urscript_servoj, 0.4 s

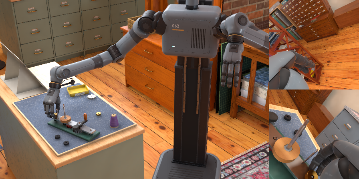R joints -10 42 30 79 60 -59 -32, 412 -670 68, 0 0 -100, 100 -10 0, 28, tips 17 24 123, 26 69 124, 6 69 124, -13 41 65. L joints 44 64 -19 128 59 -98 53, 565 217 442, 0 1 -100, -100 1 0, 96, tips 17 13 122, 29 -106 123, 6 -107 125, -18 -107 121. Torso joints 719. Base. Camera 1977 253 1094, -85 -26 -45, -27 96 -3
servoj([-0.1790, 0.7265, 0.5206, 1.3742, 1.0481, -1.0269, -0.5613]) # right
rq_move(179) # right
set_thumb([0.017, 0.024, 0.123]) # right
set_index([0.026, 0.069, 0.124]) # right
set_middle([0.006, 0.069, 0.124]) # right
set_ring([-0.013, 0.041, 0.065]) # right
servoj([0.7678, 1.1247, -0.3257, 2.2292, 1.0341, -1.7141, 0.9224]) # left
rq_move(0) # left
set_thumb([0.017, 0.013, 0.122]) # left
set_index([0.029, -0.106, 0.123]) # left
set_middle([0.006, -0.107, 0.125]) # left
set_ring([-0.018, -0.107, 0.121]) # left
set_torso([0.719])
set_base([0.000, 0.000, 0.0000])

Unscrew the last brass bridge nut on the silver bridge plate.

servoj([-0.0931, 0.4408, 0.5241, 1.5137, 0.1419, -1.0625, 0.5019]) # right
rq_move(181) # right
set_thumb([0.017, 0.025, 0.123]) # right
set_index([0.025, 0.069, 0.124]) # right
set_ring([-0.013, 0.040, 0.066]) # right
servoj([0.7692, 1.1235, -0.3284, 2.2280, 1.0324, -1.7139, 0.9227]) # left
set_base([0.000, 0.000, 0.0003])
